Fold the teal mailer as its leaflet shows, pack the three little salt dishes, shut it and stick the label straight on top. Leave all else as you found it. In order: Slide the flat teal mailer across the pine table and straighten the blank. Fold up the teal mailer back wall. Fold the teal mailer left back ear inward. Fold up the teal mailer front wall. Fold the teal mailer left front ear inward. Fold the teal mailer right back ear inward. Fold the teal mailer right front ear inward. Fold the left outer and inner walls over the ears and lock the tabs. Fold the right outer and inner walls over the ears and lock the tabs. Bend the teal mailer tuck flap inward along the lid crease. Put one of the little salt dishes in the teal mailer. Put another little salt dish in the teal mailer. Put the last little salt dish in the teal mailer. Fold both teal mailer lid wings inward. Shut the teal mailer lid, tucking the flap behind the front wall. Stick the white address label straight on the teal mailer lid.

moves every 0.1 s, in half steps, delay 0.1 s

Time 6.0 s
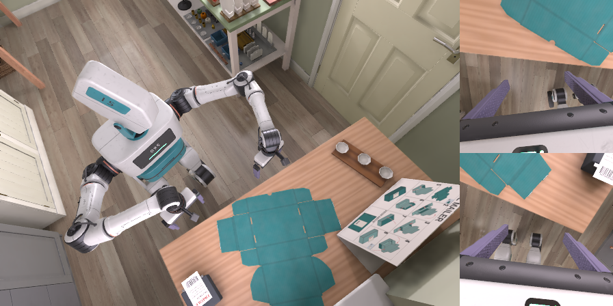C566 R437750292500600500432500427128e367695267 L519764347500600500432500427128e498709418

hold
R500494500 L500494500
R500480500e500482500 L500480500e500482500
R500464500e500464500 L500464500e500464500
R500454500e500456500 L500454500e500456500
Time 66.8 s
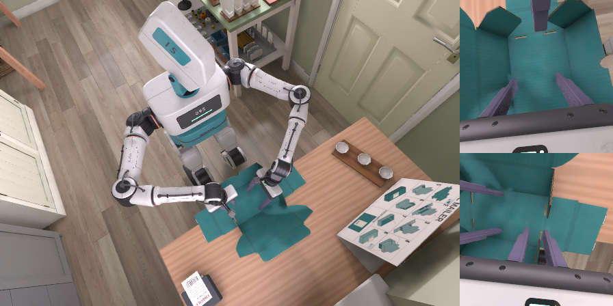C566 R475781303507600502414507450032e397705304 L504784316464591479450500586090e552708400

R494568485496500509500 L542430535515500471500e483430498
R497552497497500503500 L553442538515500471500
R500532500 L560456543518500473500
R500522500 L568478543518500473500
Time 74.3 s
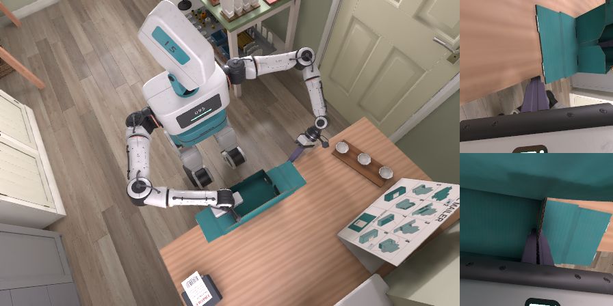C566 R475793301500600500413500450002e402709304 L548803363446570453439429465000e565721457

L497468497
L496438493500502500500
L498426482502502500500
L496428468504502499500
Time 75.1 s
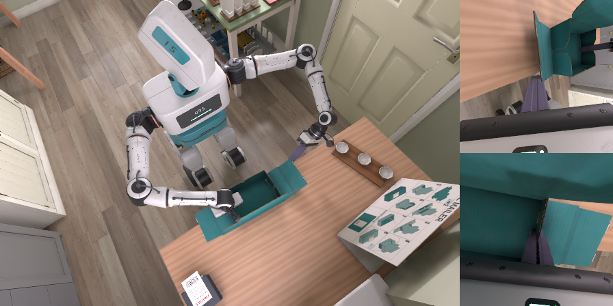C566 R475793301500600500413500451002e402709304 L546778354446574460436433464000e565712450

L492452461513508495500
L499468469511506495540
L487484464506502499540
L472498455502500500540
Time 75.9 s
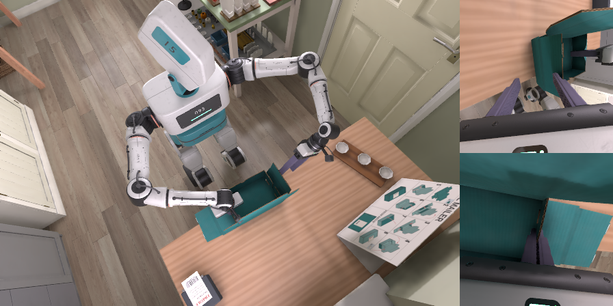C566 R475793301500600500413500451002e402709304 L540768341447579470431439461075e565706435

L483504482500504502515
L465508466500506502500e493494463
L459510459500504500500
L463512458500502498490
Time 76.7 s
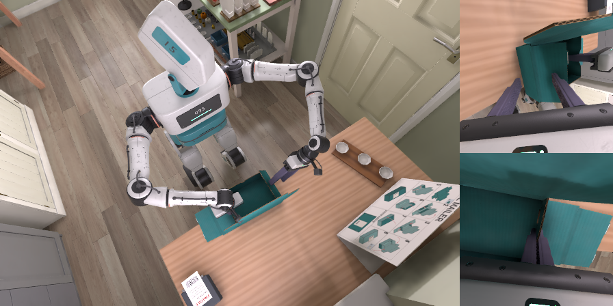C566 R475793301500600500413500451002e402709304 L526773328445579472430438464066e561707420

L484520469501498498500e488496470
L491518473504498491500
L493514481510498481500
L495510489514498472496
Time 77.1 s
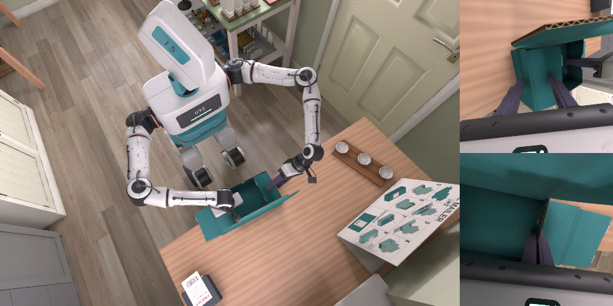C566 R475793301500600500412500452002e402709304 L523776323449582474427442463058e558705413

L498510492516500467500
L499514494516500467497
L501518496516498467500
L501520498516500467496e455466452
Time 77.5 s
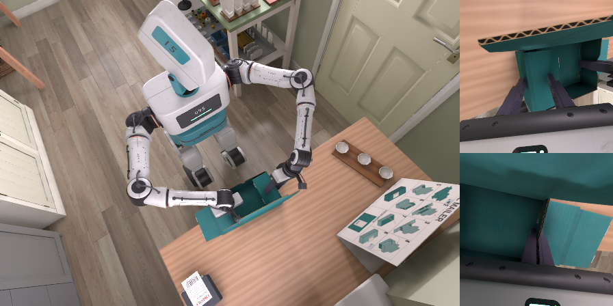C566 R475793301500600500412500452002e402709304 L523778322470594485416467457051e551696403

L501524498517500469500e451470453
L501528498515500471495
L504532501515500471500e463502458
R497528505 L507542502515500471496e467516459
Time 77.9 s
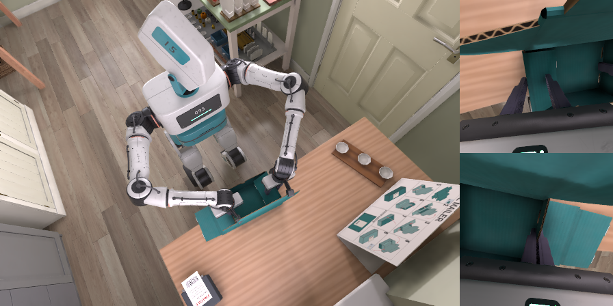C566 R475793301500600500413500452002e402710304 L523781322494600497411493454042e541692393

R497514505 L514548505515500471500e469524460
R497500505500496500515 L516550506514500474491e472530464
R499496504 L514530507508500483500e490522484
L510522508501500498490e506512499
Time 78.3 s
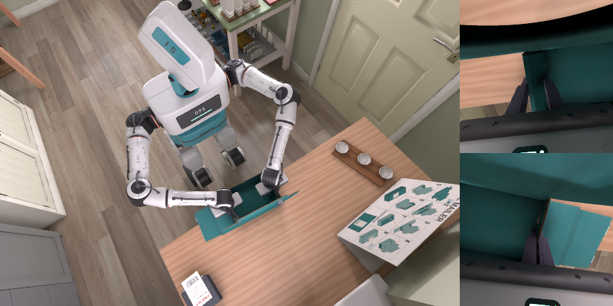C566 R474793301500600500413500451002e401709304 L525787323512599506412514455032e536695387

L512520507499498504500
R502492501 L508518508500498506491
R500464498 L506516509498498509500
R501428498 L506514509497498511492
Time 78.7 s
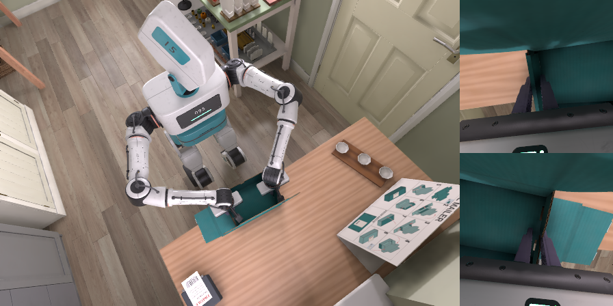C566 R474791302500600500413500450017e401707304 L526787323508600503411508454016e540696390

R502410500 L508510508
R503416503500500498500 L510510508502500500500
R518448516491494490500
R539482531481486482483e498474507
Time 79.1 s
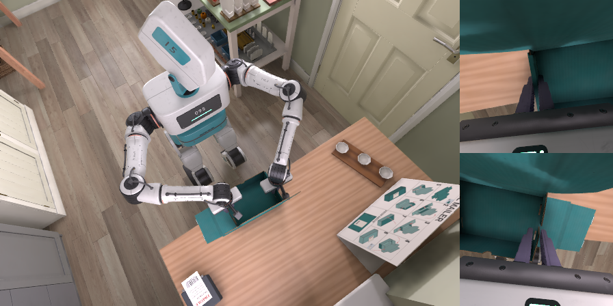C566 R475773302502600498414501450017e399700305 L527787324502600500411502454009e543697393

R548496542476482479500 L505510505505500497496
R548496542476482477500
R549496539475484475500 L502510510505496495500
R547498538475484475500 L501510514505494495509
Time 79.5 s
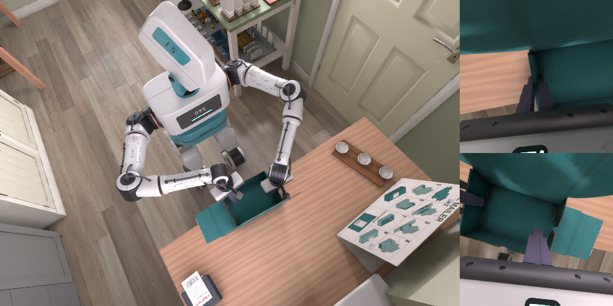C566 R485771311520596482422505438000e399696307 L527787324502600500411501454008e543697393

R547496540478482477500 L503510514505494495500
R547496540478482477500 L501510514505492495500
R547496540475482475500 L501510514505492495500
R547496540475482475500e531498509 L503510514505494495500
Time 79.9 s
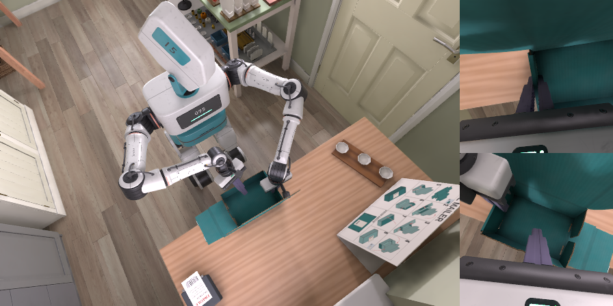C566 R495770320540586469431506427000e404695308 L526787326502600500414502449009e544696394

R547496540478482477500e538500511 L502510510503496497500
R549496539478482477500
R549496539475484475500
R550498537478484477500
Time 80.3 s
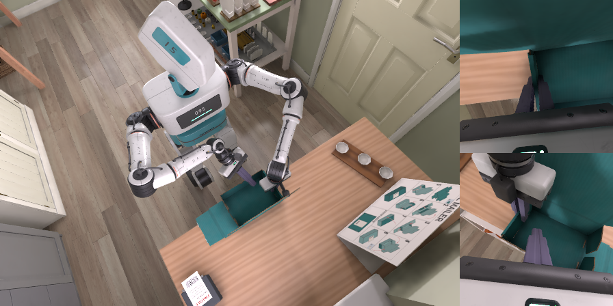C566 R506769329559571461443503418000e413697310 L526787326503600501415502448009e544696394

R568510526483488482500e555530515
R581520511488492486500e561532522
R556516502494496493500
hold
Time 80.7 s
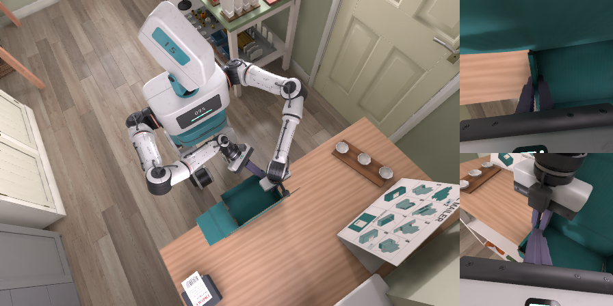C566 R519771334570559459449500414000e422702313 L526787326503600501415502448009e544696394

R501500498
hold
hold
hold
R498512499
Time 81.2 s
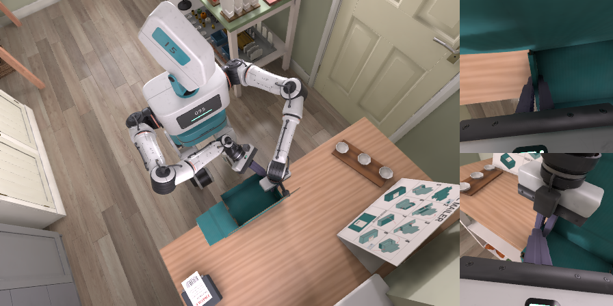C566 R521772334571558459450500414000e424703314 L526787326503600501415502448009e544696394

R495522497
R495528497
R492538500
R490550502 L503518505
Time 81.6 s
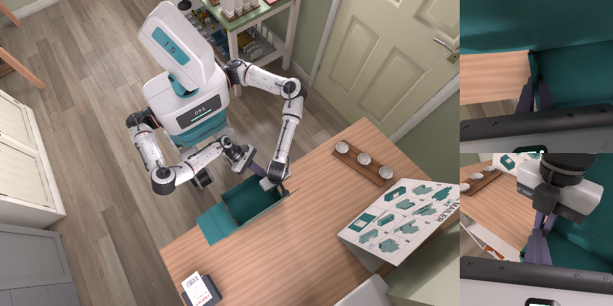C566 R521772333572555458450500414000e424706313 L526787326503600501415503448010e544696394

R490558502 L503526505
R490556502 L503524505
R490556502 L503524505503500497510
L503524505503500497505
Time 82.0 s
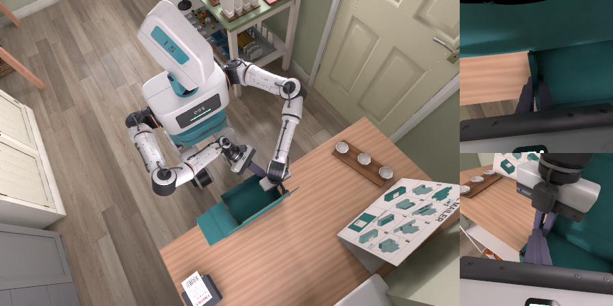C566 R521773334574552457449500414000e424708313 L526788326503600500415502447010e544697394

hold
hold
hold
R490556502
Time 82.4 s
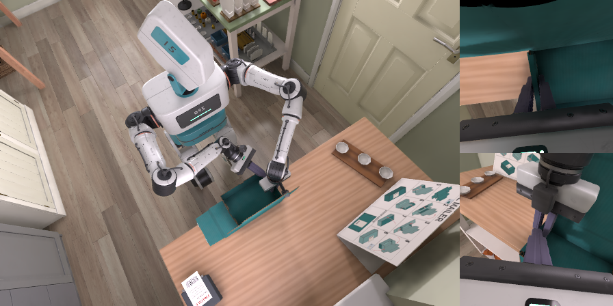C566 R521773334574551457450501414000e423708313 L526791327503600502415503448015e544698393

L504500499502500500500
R490560502 L503498497
R488564501 L503498497
R488564501e509510504 L503498497
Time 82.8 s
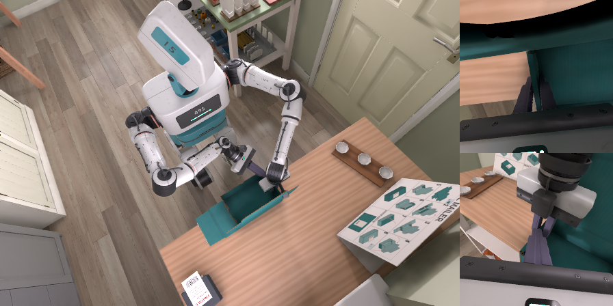C566 R521773334575551457450501414000e423708313 L526790327504600502415504448015e543697393

R490558500 L503498497
R494528501 L503500497
R498498500
R500492502e499472504
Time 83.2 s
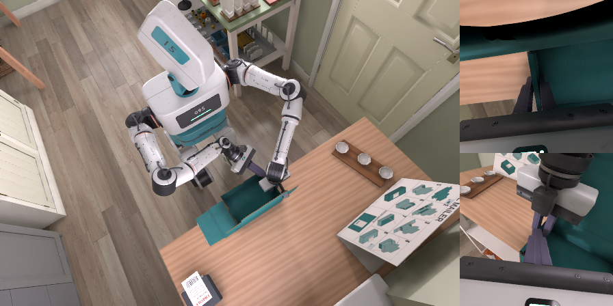C566 R521773334573554458450501414000e423706313 L526790327504600502415504448015e543697393

R502490500
hold
hold
hold
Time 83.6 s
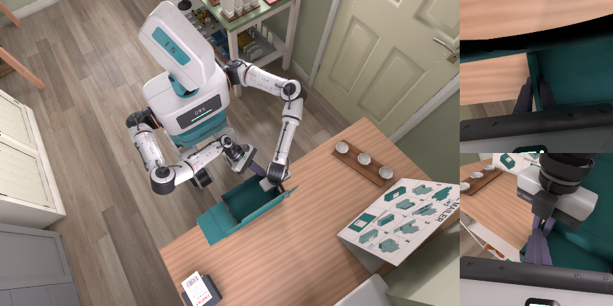C566 R521772334571557459450500414000e423703314 L526789327503600502415504448015e543697393

hold
L500502502
R500500500
hold
L498500500
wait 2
R468484489510502500500 L500500500497500505500
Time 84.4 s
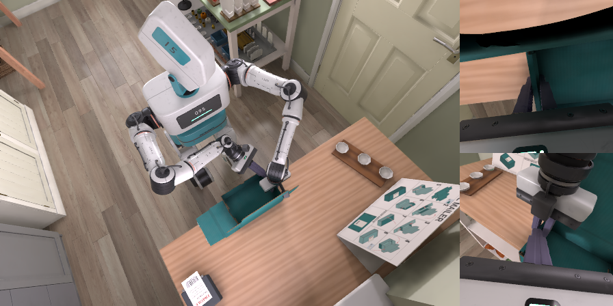C566 R521771334571558459450500414000e423703314 L526790327503600502415504448015e544697394

R434470477523502500500 L498498499496500507495
R418478463527502501500e381480462 L498498499497500505500
R415494455527502501500e373488470 L498500499
R414500452527504501500e367496480
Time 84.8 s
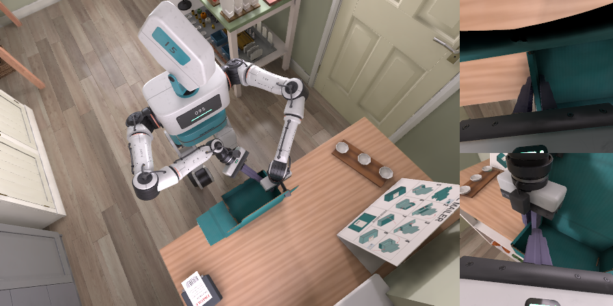C566 R507767327570564467448513416000e400700306 L526789327500600500415500448015e545697395

R413502450527504501500e366500492
R411504450525502502500e365502505 L500500500500500500497
R414500452525502502500e372500518
R414500452525504502500e381500528
